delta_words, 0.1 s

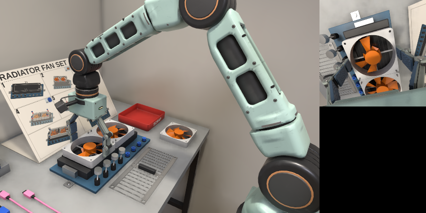R -186 445 616, 0 100 0, -90 0 44, 119. Base. Camera 505, 4 42 91, 100 -9 0

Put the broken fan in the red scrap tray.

R up 12 tipaway 0 close 9
